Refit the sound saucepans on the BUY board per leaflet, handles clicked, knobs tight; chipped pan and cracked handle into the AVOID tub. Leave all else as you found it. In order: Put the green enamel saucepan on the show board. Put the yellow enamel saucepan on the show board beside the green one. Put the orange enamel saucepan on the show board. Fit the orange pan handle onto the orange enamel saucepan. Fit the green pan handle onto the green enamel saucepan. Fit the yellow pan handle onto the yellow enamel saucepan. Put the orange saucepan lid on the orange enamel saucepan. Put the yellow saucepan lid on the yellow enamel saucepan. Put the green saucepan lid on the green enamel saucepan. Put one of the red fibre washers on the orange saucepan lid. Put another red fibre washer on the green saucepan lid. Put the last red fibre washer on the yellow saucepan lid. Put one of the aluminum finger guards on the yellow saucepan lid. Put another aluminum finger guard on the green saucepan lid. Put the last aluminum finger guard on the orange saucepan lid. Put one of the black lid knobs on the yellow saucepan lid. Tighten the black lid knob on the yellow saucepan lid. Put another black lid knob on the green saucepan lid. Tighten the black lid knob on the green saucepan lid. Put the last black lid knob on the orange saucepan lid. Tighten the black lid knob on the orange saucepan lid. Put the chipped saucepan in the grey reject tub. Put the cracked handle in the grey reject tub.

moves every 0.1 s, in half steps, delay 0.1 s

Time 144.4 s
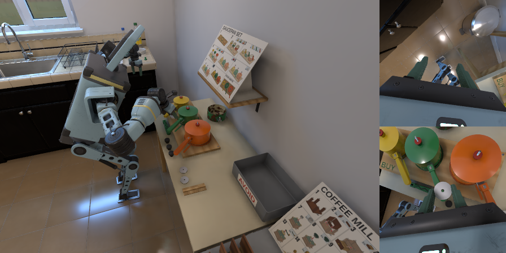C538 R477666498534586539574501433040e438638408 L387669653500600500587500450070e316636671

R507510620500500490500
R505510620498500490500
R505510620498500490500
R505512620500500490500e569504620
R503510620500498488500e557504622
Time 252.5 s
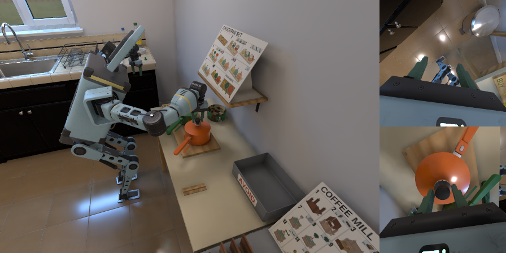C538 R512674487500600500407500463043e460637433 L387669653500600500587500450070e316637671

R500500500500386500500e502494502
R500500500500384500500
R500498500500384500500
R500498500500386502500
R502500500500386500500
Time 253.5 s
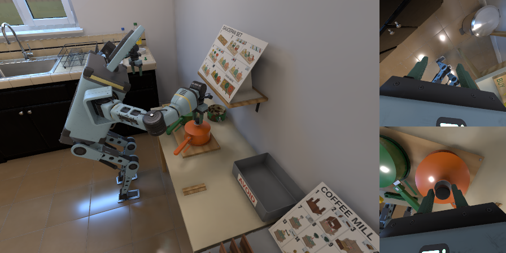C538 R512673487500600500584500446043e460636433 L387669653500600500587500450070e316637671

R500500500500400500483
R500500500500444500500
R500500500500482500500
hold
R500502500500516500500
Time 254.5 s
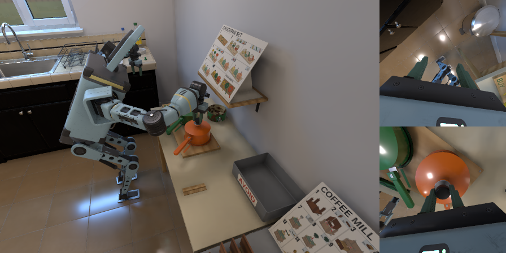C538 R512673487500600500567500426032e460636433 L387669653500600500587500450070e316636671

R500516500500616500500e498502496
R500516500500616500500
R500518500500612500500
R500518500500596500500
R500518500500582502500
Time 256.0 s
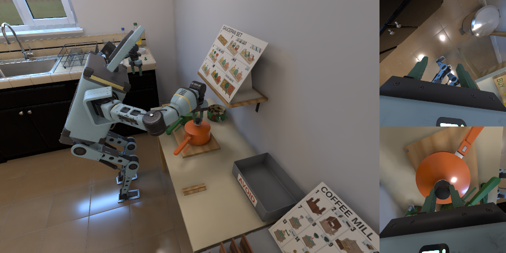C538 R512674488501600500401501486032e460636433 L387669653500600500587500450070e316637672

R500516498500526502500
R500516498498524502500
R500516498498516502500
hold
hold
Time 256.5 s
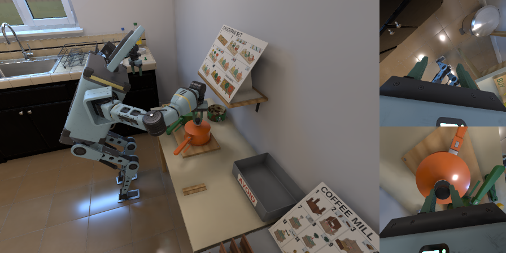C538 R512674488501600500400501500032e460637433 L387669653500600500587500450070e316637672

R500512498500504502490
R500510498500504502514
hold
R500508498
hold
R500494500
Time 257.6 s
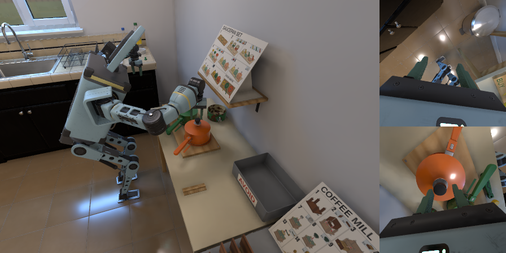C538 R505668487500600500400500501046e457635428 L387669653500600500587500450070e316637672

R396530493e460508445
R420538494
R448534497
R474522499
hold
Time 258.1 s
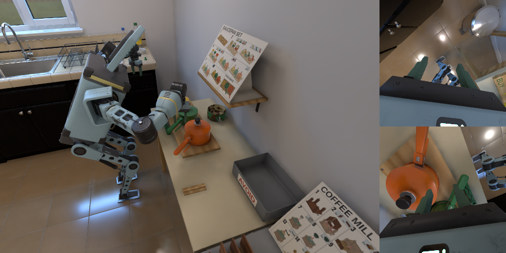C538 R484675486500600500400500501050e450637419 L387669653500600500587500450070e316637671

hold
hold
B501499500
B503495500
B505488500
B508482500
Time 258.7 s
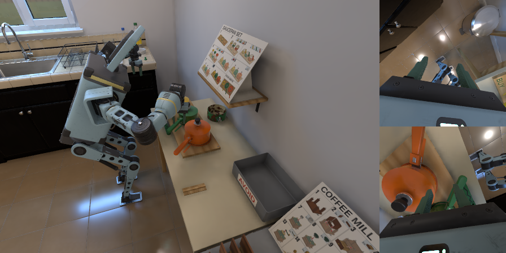C538 R485675485499600500400499501050e451637417 L388669652500600500587500450070e318637670

B511477500
B513473500
B515470500
B516467500
B516466500
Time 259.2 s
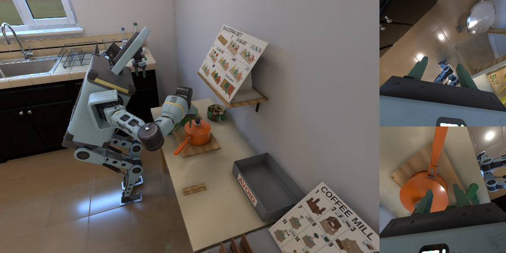C538 R497675472499600500400499501050e463637405 L401669639500600500587500450070e330637657

B516466500
B516466500
B516468501
B514471501
B512475500
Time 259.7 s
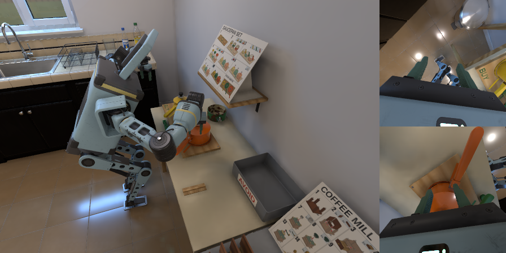C538 R510675458499600500400499501050e477637390 L413669625500600500587500450070e343637643

B510479500
B508484500
B505490500
B502496500
hold
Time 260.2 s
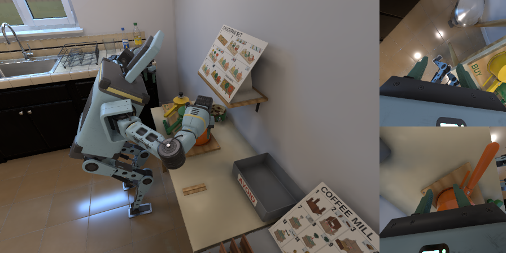C538 R518675451499600500400499501050e483637384 L421669618500600500587500450070e349637637

hold
hold
hold
hold
hold
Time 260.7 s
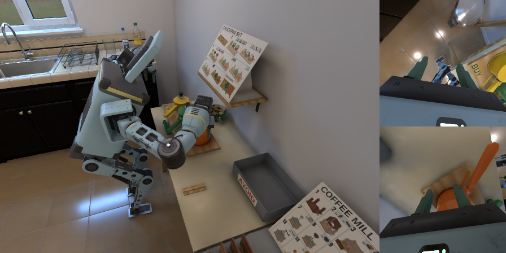C538 R517675451499600500400499501050e483637384 L420669618500600500587500450070e349637637

hold
R500510500e504528504 L500510500e494496496
R500528500e510564508 L500526500e490492494
R500544500500500502500e510582510 L500540500500500502500e486490490
R500546500e510582510 L500546500e486488488
R500542502e508576510 L500544500e486484484
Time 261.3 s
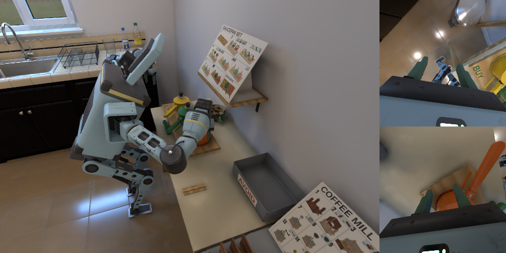C538 R517682451498600500400498501050e485653386 L420676618499600500587501450070e347635635

R500532500e510570510 L500532500e487480482
R500516500500500498500e508552512 L500516500500500498500e489472480
Re506526508 Le492476488
hold
hold
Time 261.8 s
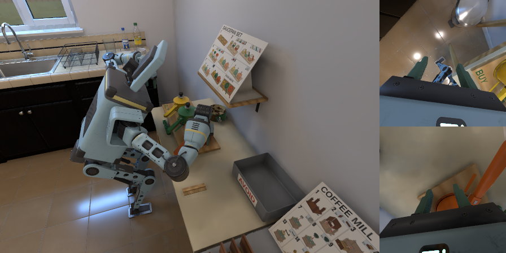C538 R517687451500600500400500501050e487664388 L420681618500600500587500450070e345630631

hold
hold
Re500488498
Re496472490
Re494464488
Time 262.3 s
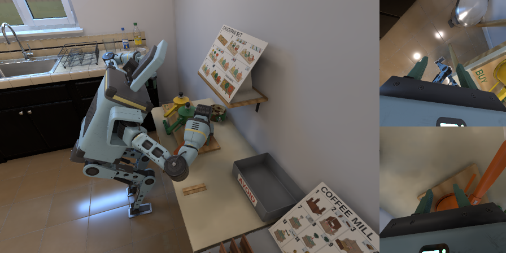C538 R517688451499600500400499501050e486662387 L420682618500600500587500450070e344630631

Re494466488
Re494466490
Re492466488
Re494466492
Re496470496
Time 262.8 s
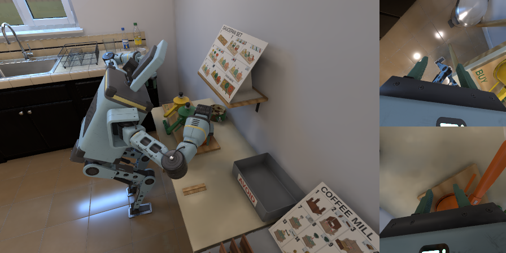C538 R517688451499600500400499501050e485652384 L420682618500600500587500450070e345630631

Re494470494
Re496470498
Re496470498
Re494472496 Le498500500
Re494472498 Le500502500
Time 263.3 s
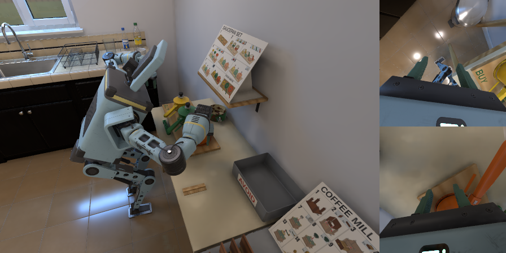C538 R517688451499600500400499501050e483644383 L420682618500600500587500450070e344630631

Re494470500
hold
hold
hold
R500476498
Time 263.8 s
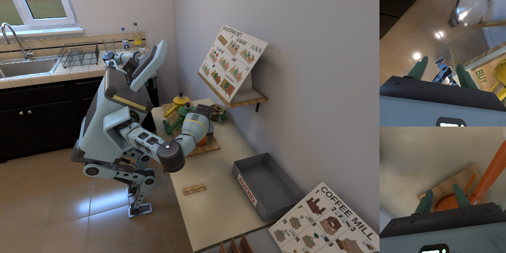C538 R517688451499600500400499501050e483640383 L420682618500600500587500450070e344630631

R502448502500498498510e500480504
R507424522504490488500e502464510
R517414545507478474500
R524432569503470466500
R531458589497468464500
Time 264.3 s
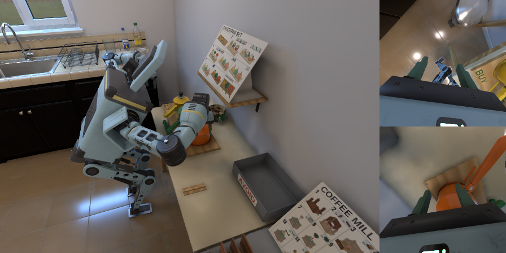C538 R521668463519598504403520484060e485632388 L420681618500600500587500450070e345630631

R537480603493470466500 L500500500
R539494611491474472500
R539502615489478474500e547472603
R537508615487478474500e539474605
R531518615487474474500e533484607
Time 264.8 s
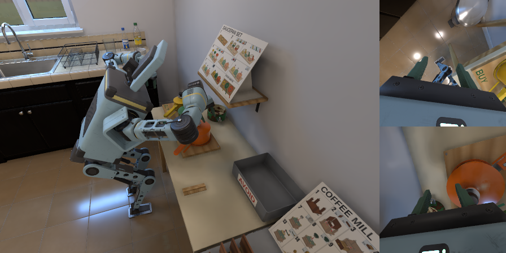C538 R531667491542591501417539461060e498624413 L420681618500600500587500450070e344630631

R519530615491472476500e527498601
R499546610507470482500e522520569
R481558607524468493500e519540535
R473552607534472507500e517546531
R479544607534480515500e517550537
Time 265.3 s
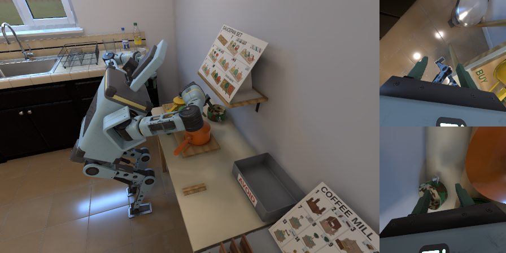C538 R529680524547584527434553446060e504630431 L420681618500600500587500450070e344630631

R513548594522490511500e515544548
R544558573
R549552549
R537534529502500500500
R520518511
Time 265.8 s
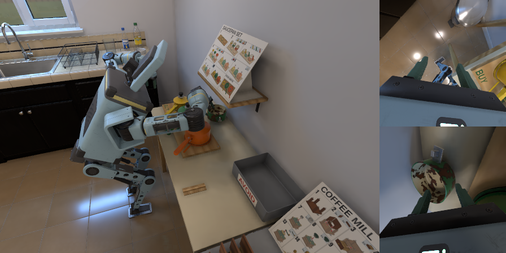C538 R538691540543584533434554448060e506640444 L420681618500600500587500450070e344630631

R508508502
hold
hold
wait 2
Re502524498
Re504546498
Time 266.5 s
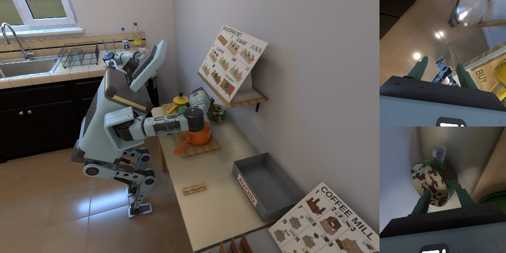C538 R538692540543584534434554448060e506643445 L420681618500600500587500450070e344630631

R500502500e504550502
Re502546502
hold
Re500514502
hold
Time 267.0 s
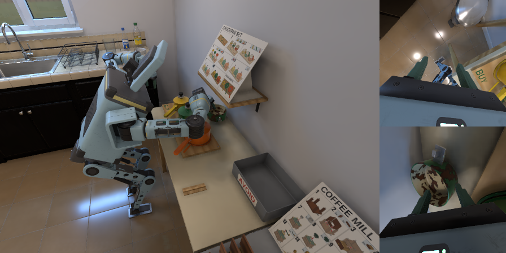C538 R538692540543584534434554448060e507652445 L420681618500600500587500450070e344630631

hold
hold
R498508498494500510484
R498516498485500520500
R498524496475500529500
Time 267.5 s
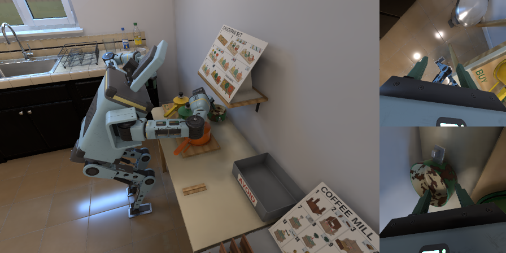C538 R538693540538587531431549446045e507652448 L420681618500600500587500450070e344630631

R496530494469500537486
R494540492469500539500
R492548492471500535500
R492542494477500527500
R492528496483500520470
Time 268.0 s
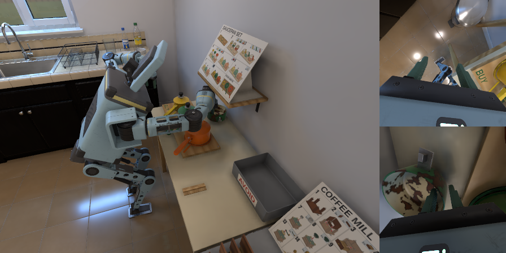C538 R537703538507600505422509438030e504654465 L420681618500600500587500450070e344630631

R496514498492500510500
hold
hold
R502502498500502500500
hold
hold
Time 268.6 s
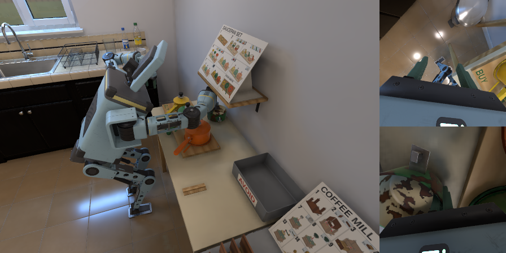C538 R536706538500600500422500438003e502655468 L420681618500600500587500450070e344630631

R506490486
R513480470502502502500
R522480443506502502500
R528486419508502500500
R531486403510502500500
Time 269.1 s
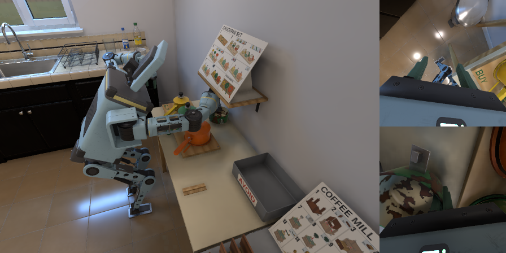C538 R541704523496600502421498439003e506655456 L420681618500600500587500450070e344630631

R531488401510502502500
R533492399510500502500
R531494399510500500500
R525488399510506496500
R517484398510514492500
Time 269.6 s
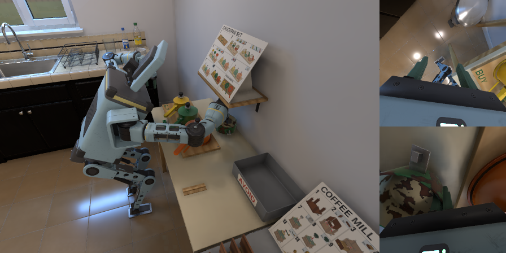C538 R548703495494599511419501441003e506657430 L420681618500600500587500450070e344630631

R511476398514526484500
R505470400519538477500e456496365
R499464400523542475500e442494364
R497462402525542475500e430492370
R503460402523542477500e429492392
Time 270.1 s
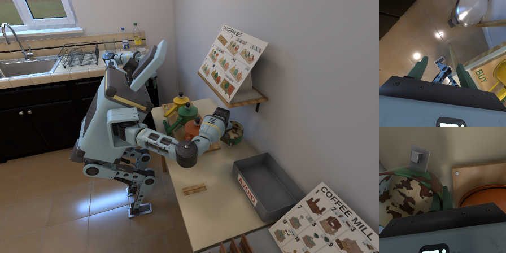C538 R549697469517595525407524473003e493656395 L420682618500600500587500450070e344630631

R511454404519542481500e433490414
R525448405510546486500e450484442
R537446405500548490500e471480467
R547444407496548490500e483482481
R551446409494544492500e494486494
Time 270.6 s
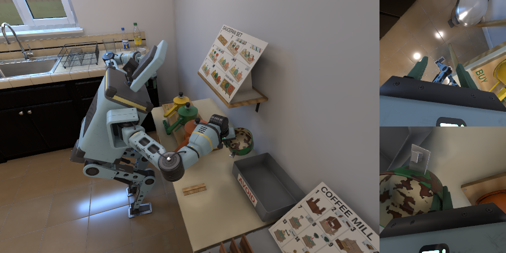C538 R556685443537591519408534517003e481652381 L420682618500600500587500450070e344630631

R553456410490526508500e514484514
R551474413485508526500e537482539
R544484429485500530500e543478549
R536490445487496526500
R531488451487494524500
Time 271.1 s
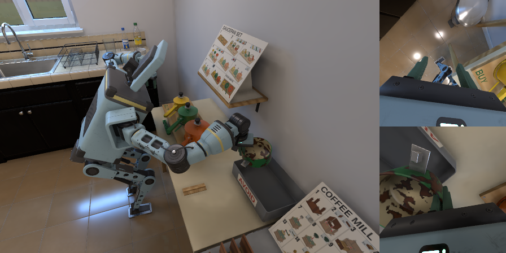C538 R569679422517598507404515525003e490647391 L420682618500600500587500450070e344630631

R527502453489494522500
R525532459491494520500
R521560467492496514500
R512580484494498506500
R504582498
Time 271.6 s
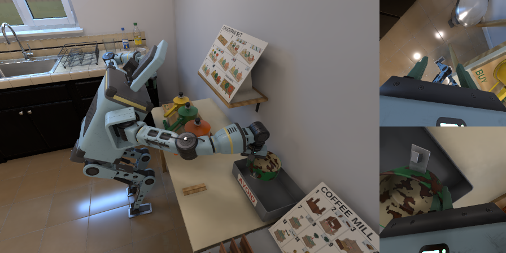C538 R575692412499600502402498522003e499649405 L420681618500600500587500450070e344630631

R500564502
R500538502
R502512502
hold
R502492500
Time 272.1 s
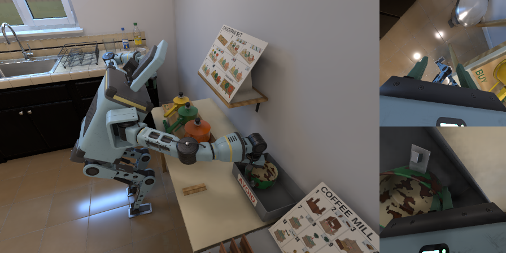C538 R575703412498600501402498521003e498654405 L420681618500600500587500450070e344630631

hold
R500494500496500494500
hold
R500496500
R502500500
R502504500
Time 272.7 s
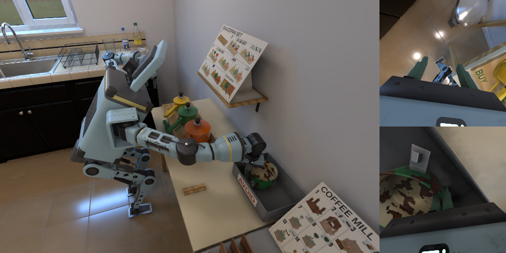C538 R574704412499600500402499521003e498654404 L420681618500600500587500450070e344630631

R502504500
R502502500
R500506500
R500510500
R500494500498500496500
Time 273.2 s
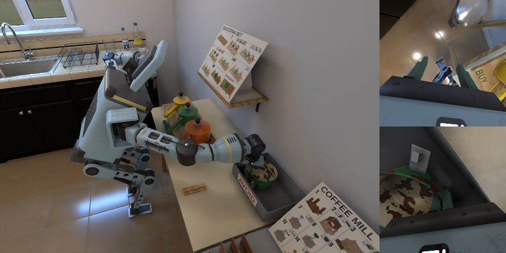C538 R575705412500600500402500521003e498655403 L420681618500600500587500450070e344630631

hold
hold
hold
hold
hold
R502500500500500502523
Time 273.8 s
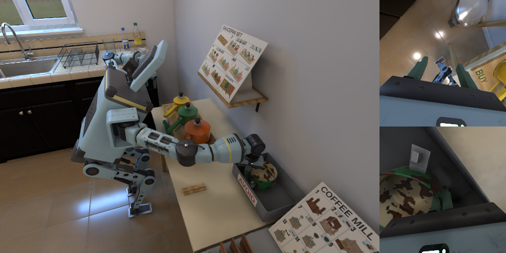C538 R574705412500600500402500521003e497655402 L420681618500600500587500450070e344630631

hold
hold
R500502498498500498500
R500494498
R500468500
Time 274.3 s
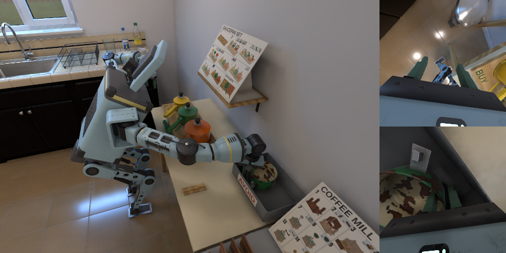C538 R575705412500600500402500521026e498654404 L420681618500600500587500450070e344630631

R498438502
R492410504
R480406503500500500524
R458442509
R440484514
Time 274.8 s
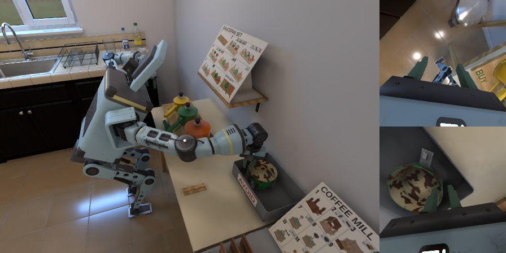C538 R570685413501600500402500521046e495647399 L420682618500600500587500450070e344630631

R431502516500500502500
R419502520
R401504523
R401504523
R421502518
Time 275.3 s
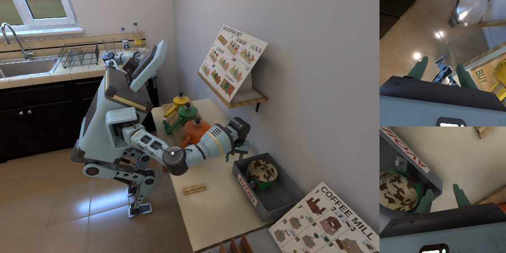C538 R546685419501600499402501521050e482651381 L420681618500600500587500450070e344630631

R450502513
R478504507
hold
hold
hold
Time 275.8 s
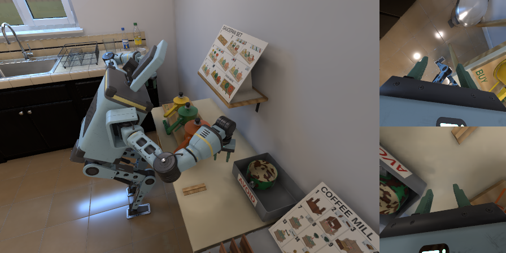C538 R540685420500600499402500521050e479651378 L420681618500600500587500450070e344630631

B498498500
B489492500
B478483500
B470477500
B468475500
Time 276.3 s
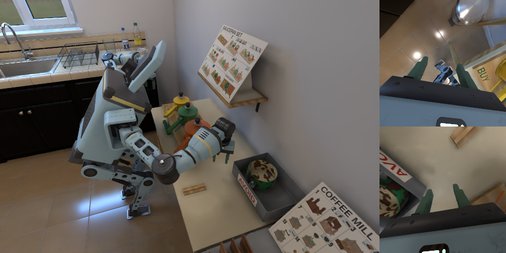C538 R534685412500600499402500521050e473651370 L414681610500600500587500450070e339630623

B472478500
B481485500
hold
hold
hold
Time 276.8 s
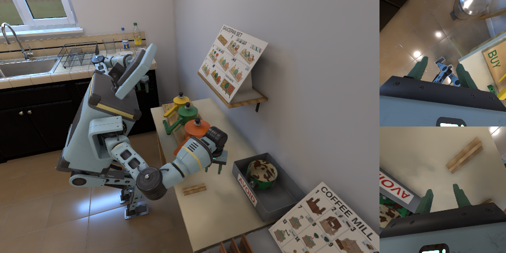C538 R528685402500600500402500521050e467651361 L408681600500600500587500450070e333630614

hold
hold
hold
hold
R485500518500484500460
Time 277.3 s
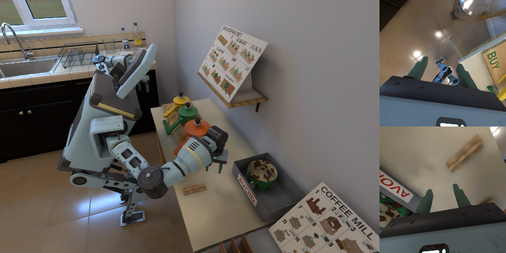C538 R528685403500600500402500521050e467651361 L409681601500600500587500450070e333630614

R467500535500464500460
R448498554500444500460
R434496570500428500464
R426498576502420502500
R424498578502418502500
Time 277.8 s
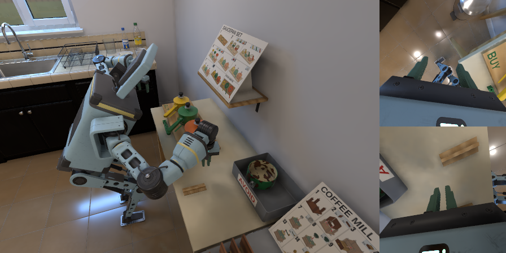C538 R516685416500600499404500473000e467651361 L409681601500600500587500450070e333630614

R421498584500418502500
R419498590500418502500e533496533
R421498594502418502500e539496539
R425498594502418502500e547498551
R431498592500418502500e554500568
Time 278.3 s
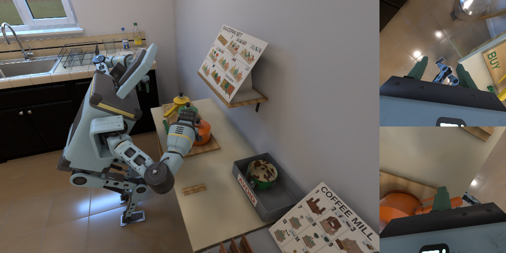C538 R492685443500600500458500409000e476651370 L409681601500600500587500450070e333630614

R439498592502418500500e552488576
R447500590502418500500e548480577
R451498587500420502500e546484583
R459498587500420502500e539478587
R467500587502418500500e533480589
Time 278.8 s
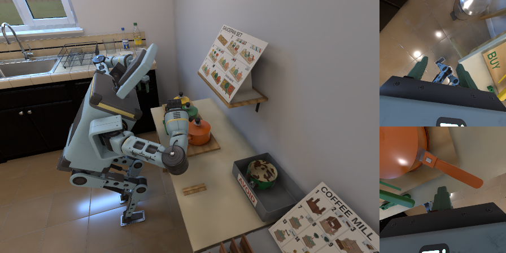C538 R478684467500600499535499406000e489647393 L409681601500600500587500450070e333630614

R473500589502418500500e529492593
R475502597502418502500e523496607
R473504605502420500500e517502615
R469512607500420500500e509492612
R467520599500418500500e499486604
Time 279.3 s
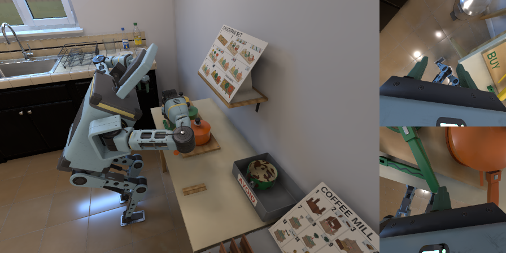C538 R471685492500600500587500451000e495645423 L409681601500600500587500450070e333630614

R465526589502418500500e493498592
R462538579502420500500
R460546571502426500500
R470544551502448500500
R483538528502470500500
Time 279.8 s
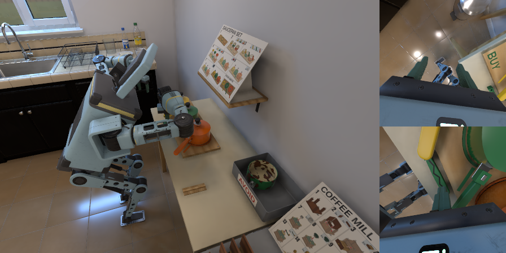C538 R460695515500600499597500525000e492648445 L409682601500600500587500450070e333630614

R494522510502486500500
R500508502
hold
hold
hold
R498520496
